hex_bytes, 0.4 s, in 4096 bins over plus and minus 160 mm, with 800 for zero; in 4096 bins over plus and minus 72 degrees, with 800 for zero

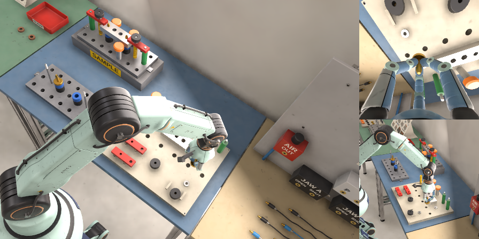R 231 1058 441, 0 100 0, -4 0 100, 6, tips 0 -11 146, 9 6 146, -9 6 146. Base. Camera 1149, 14 86 50, 99 -16 0

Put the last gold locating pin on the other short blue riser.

BEAA646B2800800800E9F800800800800800800800800800800800800
